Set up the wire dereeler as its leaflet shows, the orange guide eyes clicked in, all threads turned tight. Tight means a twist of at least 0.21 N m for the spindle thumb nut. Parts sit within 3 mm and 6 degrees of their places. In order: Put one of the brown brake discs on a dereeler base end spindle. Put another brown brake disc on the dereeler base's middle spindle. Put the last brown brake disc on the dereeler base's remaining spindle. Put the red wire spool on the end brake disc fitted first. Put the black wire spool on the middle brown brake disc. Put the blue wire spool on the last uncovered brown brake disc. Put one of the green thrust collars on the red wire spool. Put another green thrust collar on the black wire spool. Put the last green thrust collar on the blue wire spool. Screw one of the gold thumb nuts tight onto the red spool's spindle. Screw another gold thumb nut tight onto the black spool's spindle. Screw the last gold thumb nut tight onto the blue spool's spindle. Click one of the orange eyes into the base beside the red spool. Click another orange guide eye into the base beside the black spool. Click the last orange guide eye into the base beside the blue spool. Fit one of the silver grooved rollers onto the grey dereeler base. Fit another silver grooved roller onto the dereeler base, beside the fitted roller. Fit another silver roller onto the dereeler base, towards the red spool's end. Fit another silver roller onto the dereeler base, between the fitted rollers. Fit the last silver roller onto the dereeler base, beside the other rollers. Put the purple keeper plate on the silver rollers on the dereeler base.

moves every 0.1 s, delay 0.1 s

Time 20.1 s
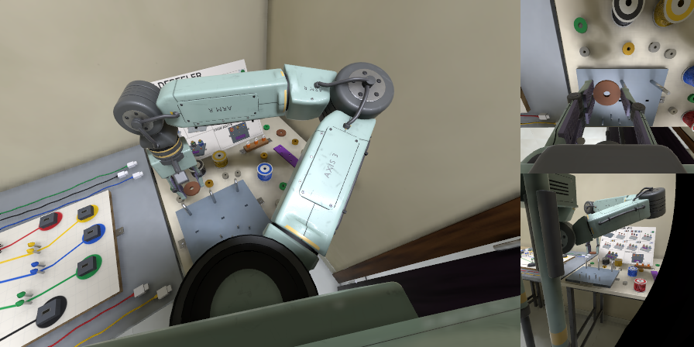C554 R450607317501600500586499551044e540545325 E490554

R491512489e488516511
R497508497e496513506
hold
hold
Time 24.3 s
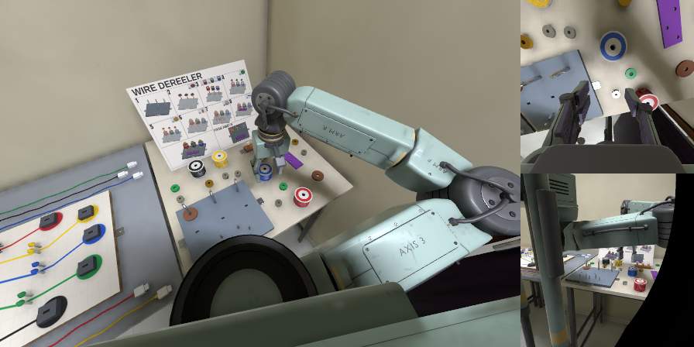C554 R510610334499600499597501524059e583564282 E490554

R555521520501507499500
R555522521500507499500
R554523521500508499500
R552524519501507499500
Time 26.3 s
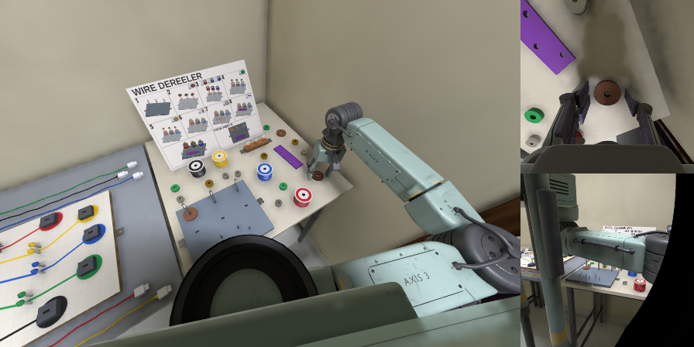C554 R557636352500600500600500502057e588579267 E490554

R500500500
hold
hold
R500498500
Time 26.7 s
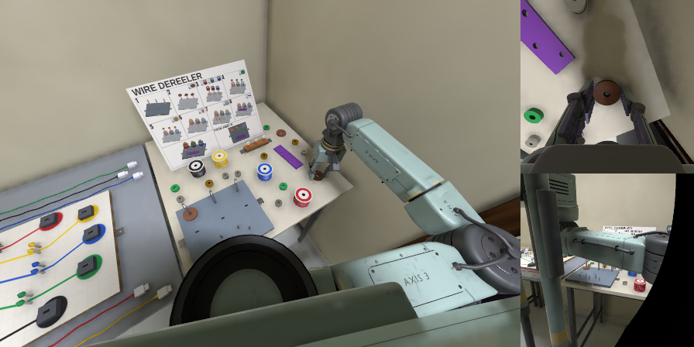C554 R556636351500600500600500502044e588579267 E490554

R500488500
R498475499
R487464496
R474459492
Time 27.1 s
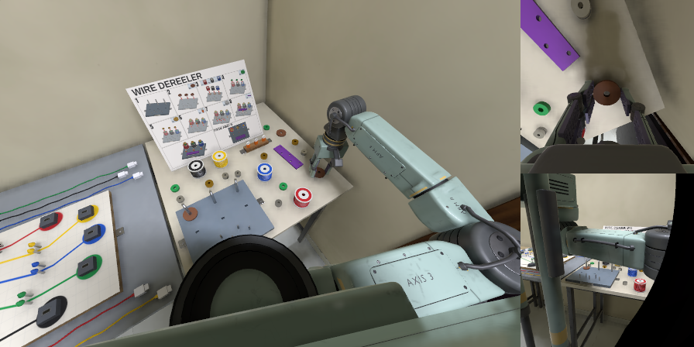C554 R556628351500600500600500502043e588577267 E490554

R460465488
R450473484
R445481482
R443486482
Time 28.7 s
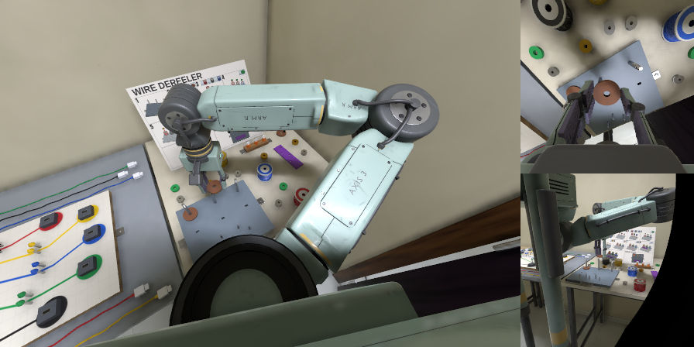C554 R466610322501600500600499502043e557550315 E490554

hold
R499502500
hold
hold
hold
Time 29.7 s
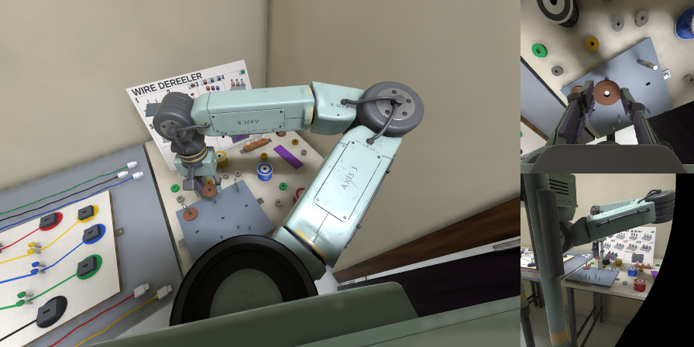C554 R463614321500600500600500502043e553550318 E490554

R500522500
R500526500
R500526500
R500526500
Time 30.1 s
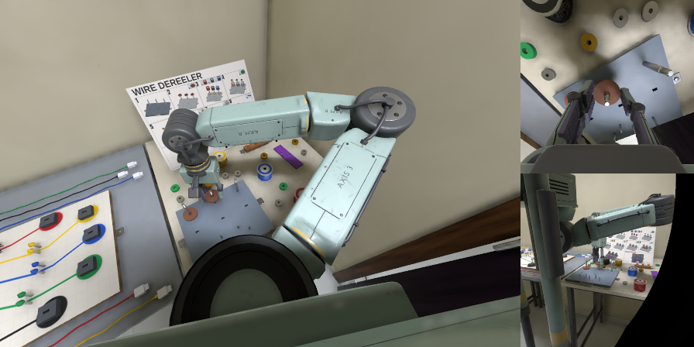C554 R463623321500600500600500502043e553553319 E490554

R500525500
R500516500
R500508500500500500510
hold
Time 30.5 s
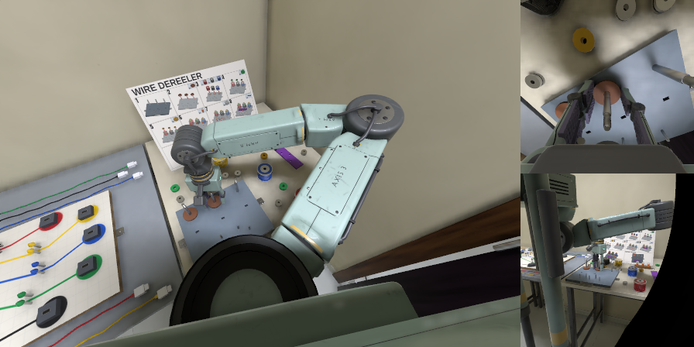C554 R463632321500600500600500502043e553558321 E490554

hold
hold
hold
hold
R500487500
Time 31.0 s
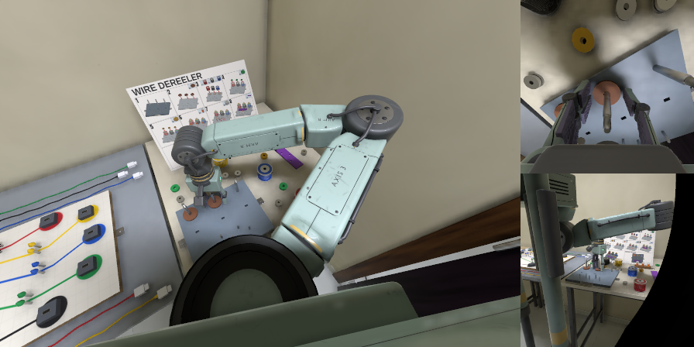C554 R463632321500600500600500502054e552558321 E490554

R500472500
R500459501
R503452504500500500505
R511456515
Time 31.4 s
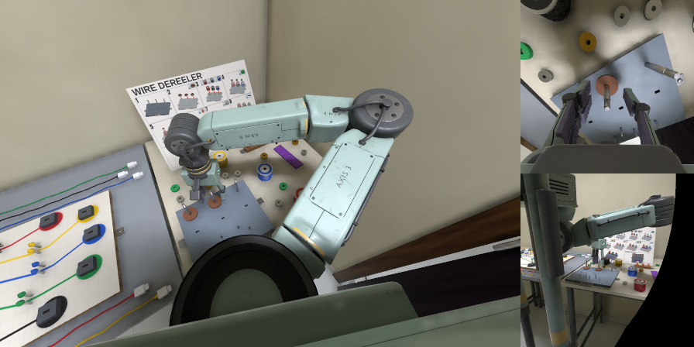C554 R463622321500600500600500502054e553553319 E490554

R520467529
R528479542
R533489548
R535496551
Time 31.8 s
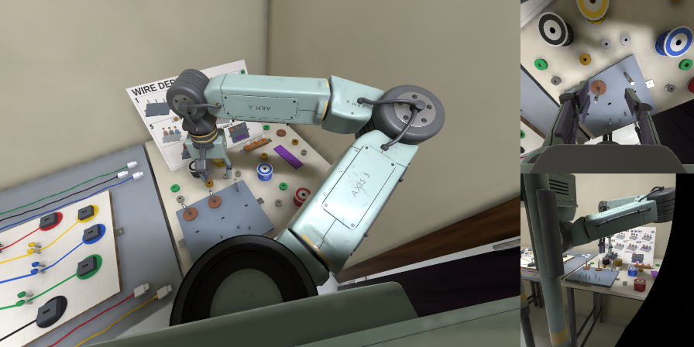C554 R471607333500600500600500502059e559550313 E490554

R536501553
R536505552
R536507552
R536509551
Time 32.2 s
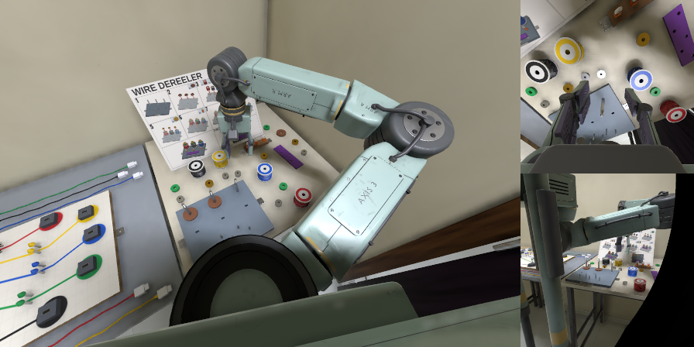C554 R486606355500600499600500502059e564555310 E490554

R535511551
R536513553
R535515551
R534517550
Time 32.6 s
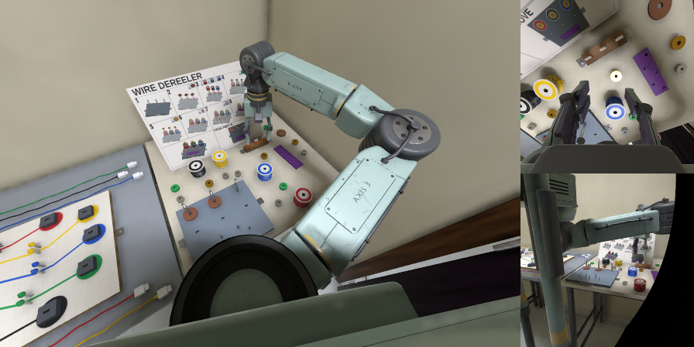C554 R501611377500600499600500502059e563560312 E490554

R534519550
R534522550
R533524548
R527527541
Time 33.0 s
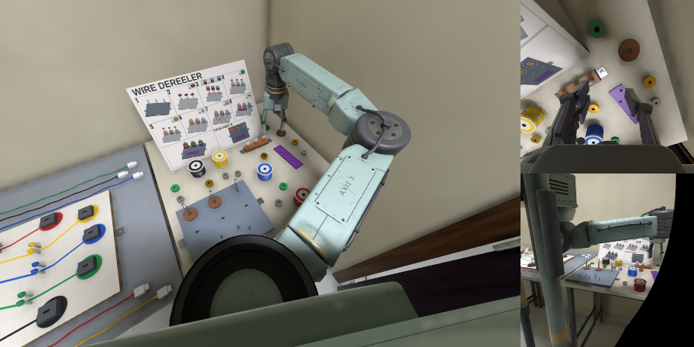C554 R516618398499600499600501502059e557565319 E490554

R521527532
R513524519
R506517508
R501509503
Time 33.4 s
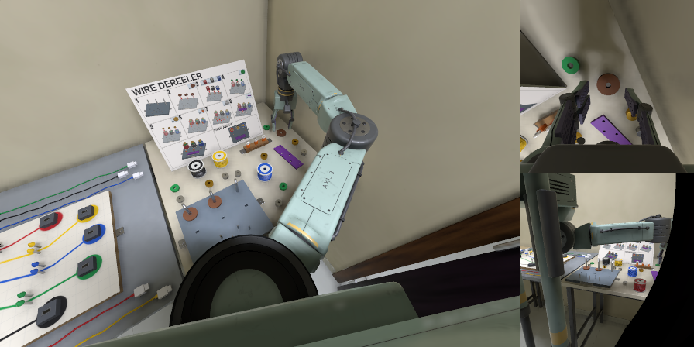C554 R525629412499600499600501502059e549571325 E490554

hold
hold
hold
hold
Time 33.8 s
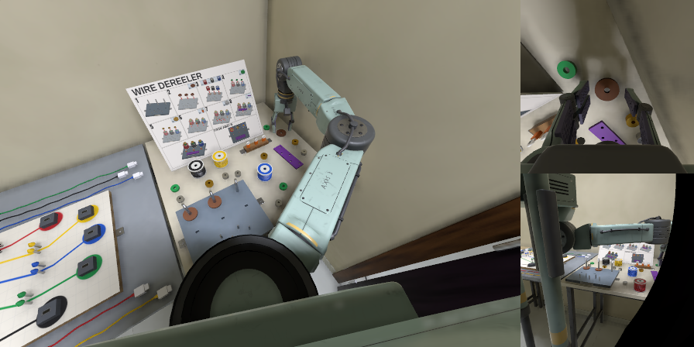C554 R525631413500600500600500502059e549572326 E490554

R500506499
R499512498
R499512499
R500507500500500500479
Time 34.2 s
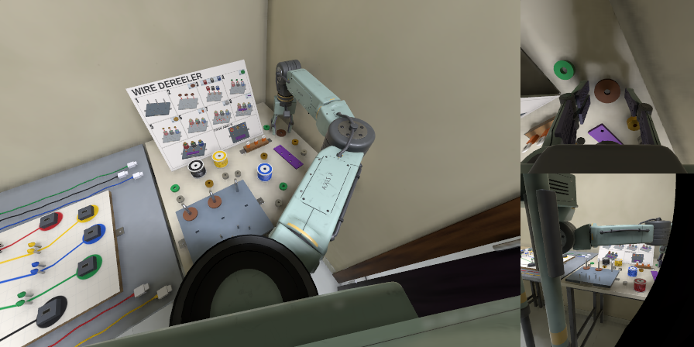C554 R525634412500600500600500502059e550573325 E490554

R500503500
hold
hold
hold
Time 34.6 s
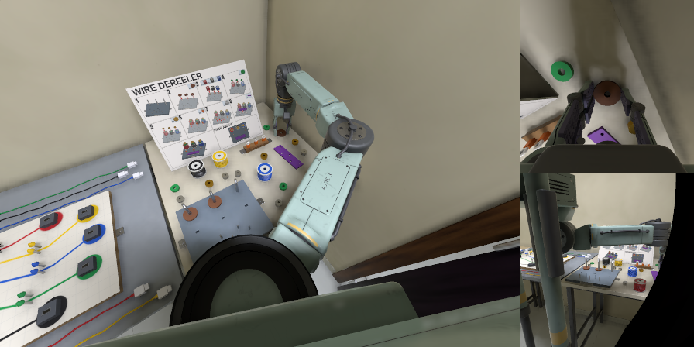C554 R525636412500600500600500502042e550574325 E490554

hold
R500498500
R500488500
R499475497
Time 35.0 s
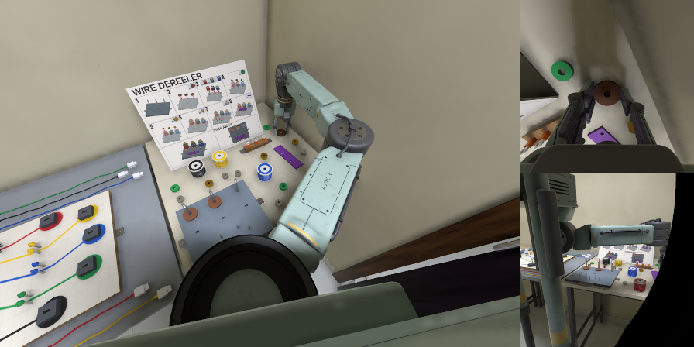C554 R525635412500600500600500502042e550574325 E490554

R492468486
R484469472
R477473458
R472477449
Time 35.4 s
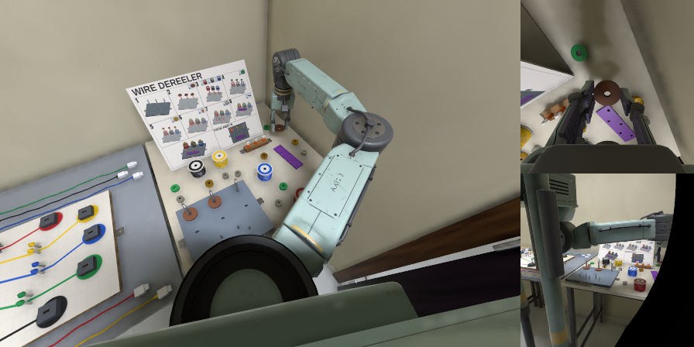C554 R521622404501600501600499502042e554567322 E490554

R470483445
R468486443
R468489443
R468490442499500501500
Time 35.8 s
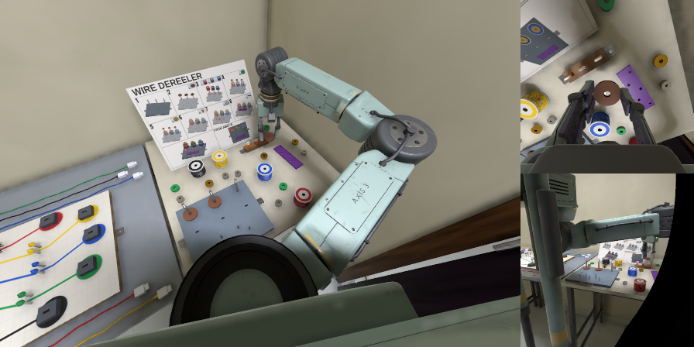C554 R508615380501600501600499502042e564562312 E490554

R468491442
R468492443
R467494443
R467496442
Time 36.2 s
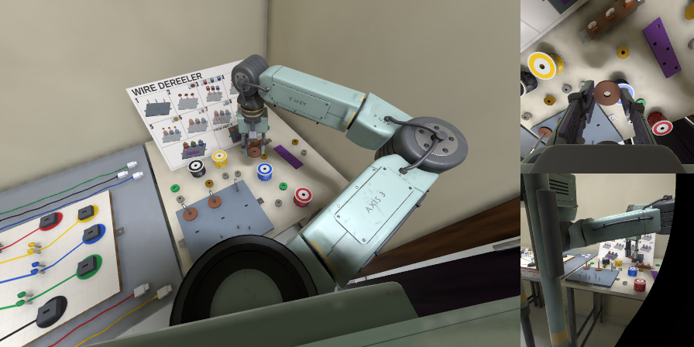C554 R494611355500600501600500502042e569558305 E490554

R471498448
R475499455
R483503470
R491505485
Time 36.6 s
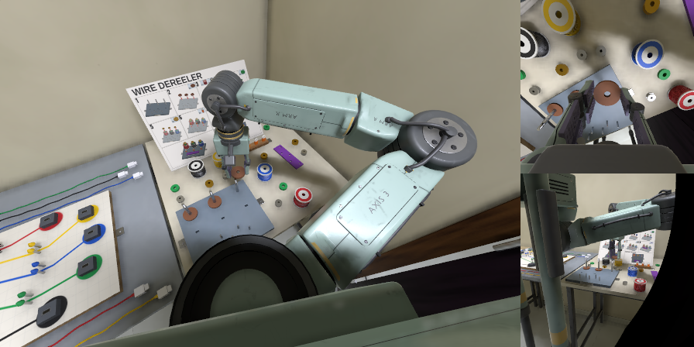C554 R483610335500600501600500502042e568555305 E490554

R496504494
hold
hold
hold
hold
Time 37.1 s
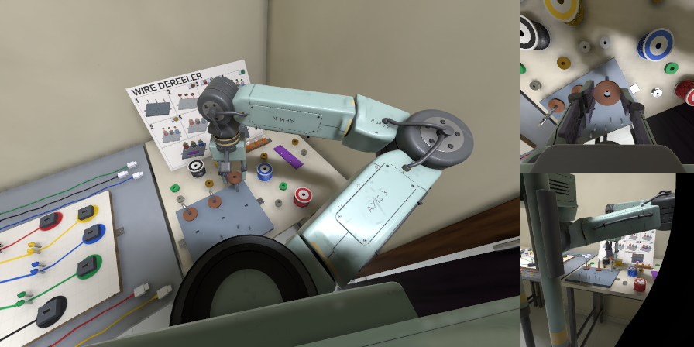C554 R481612332500600500600500502042e568555305 E490554

R499502500
R499504501
R500506501
R500508500
R500515500
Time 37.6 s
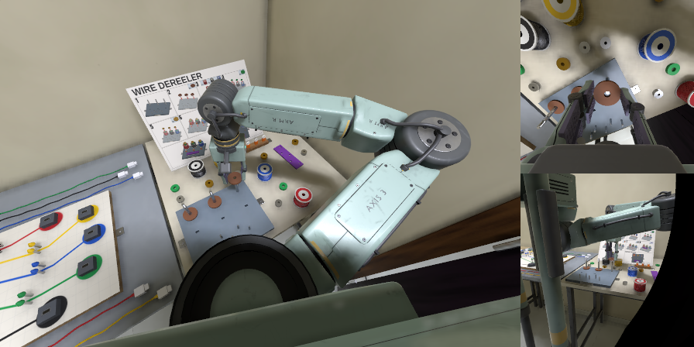C554 R481613332500600500600500502042e568556306 E490554

R500523500
R500525500
R500525500
R500525500
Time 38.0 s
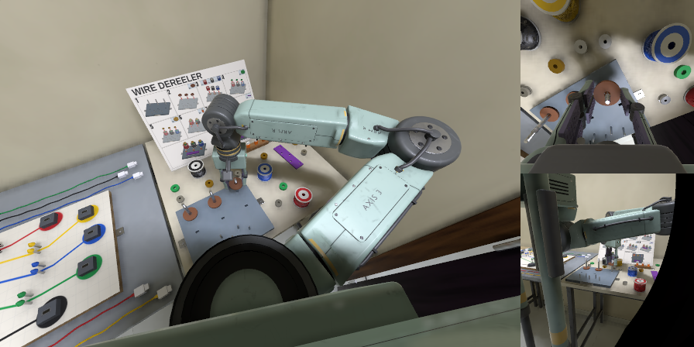C554 R481622332500600500600500502042e568560307 E490554

R500524500
R500516500
R500509500500500500512
hold
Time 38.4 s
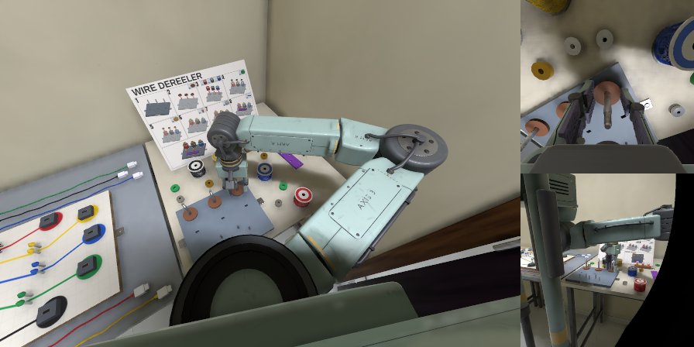C554 R481632332500600500600500502042e568564308 E490554

hold
hold
hold
hold
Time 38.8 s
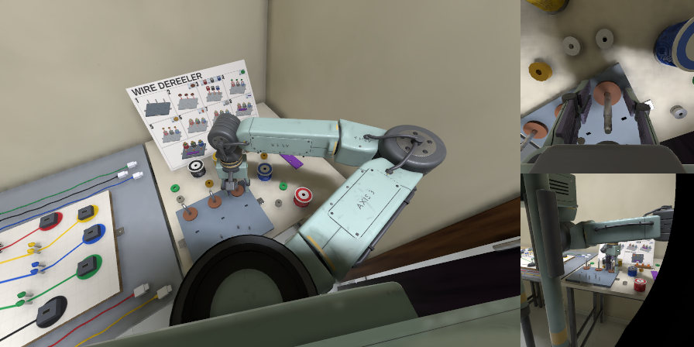C554 R481632332500600500600500502054e568564308 E490554

R500487500
R500472500
R501457500
R504449499500500500517
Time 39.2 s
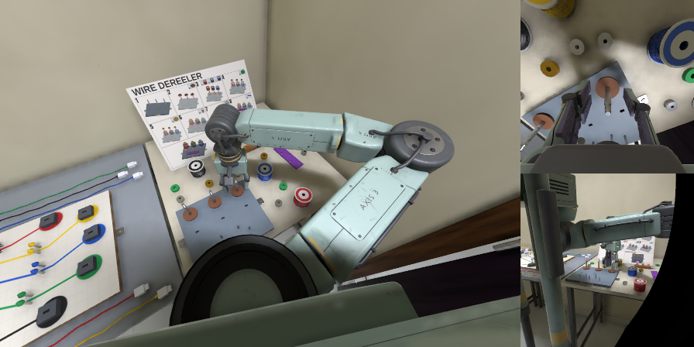C554 R481624332500600500600500502054e568562307 E490554

R517453497
R532464495
R548478493
R557493492
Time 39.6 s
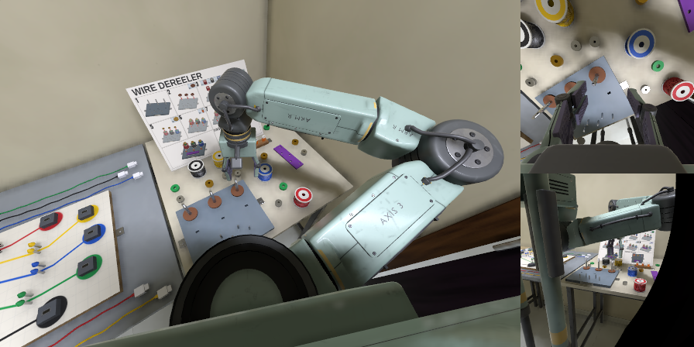C554 R491606331499600501600501502071e572554299 E490554

R562505491
R560512491e523516441
R560518491e517504436
R557522491e512508441
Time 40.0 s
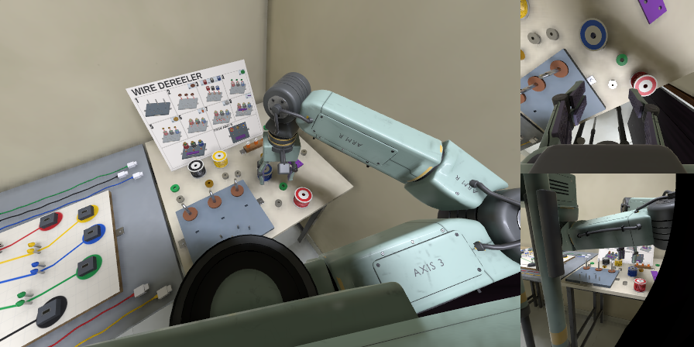C554 R516608328499600500600501502071e585562274 E490554

R550525493e507516455
R539525495
R523520497
R510515498
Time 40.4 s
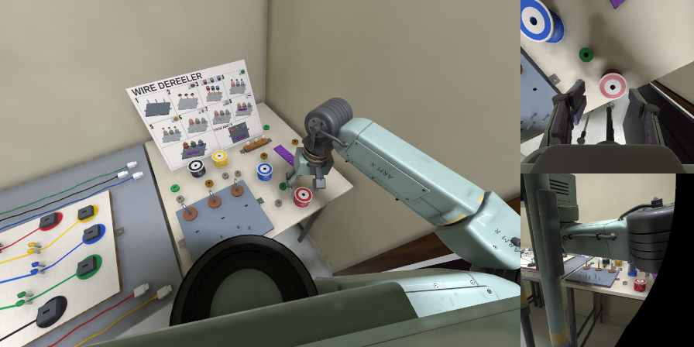C554 R536618325499600500600501502071e589567253 E490554

R502508499
hold
R500500500
hold
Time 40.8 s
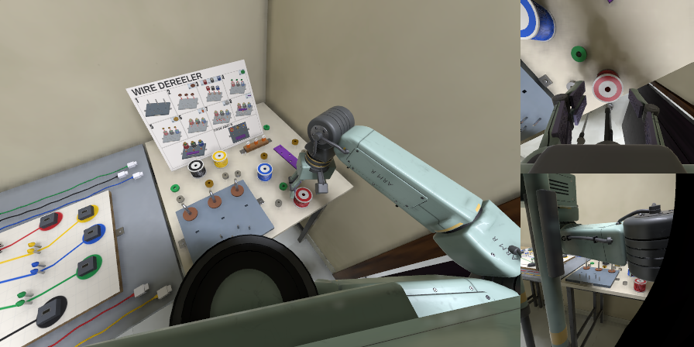C554 R537621324500600500600500502071e589570251 E490554

hold
R500508500
R500516500
R500520500
R500518501
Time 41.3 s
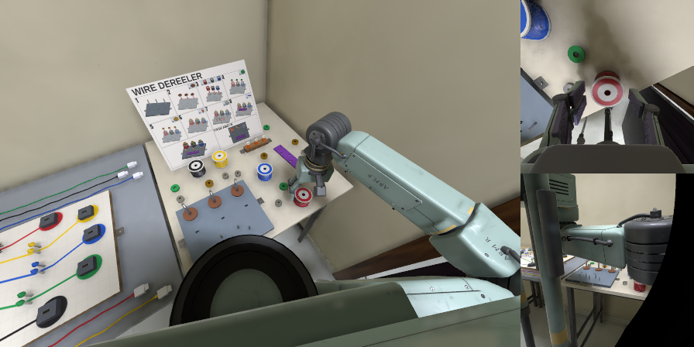C554 R537626324500600500600500502071e589571251 E490554

R500514500
R500508500500500500479
R500503500
R500501500
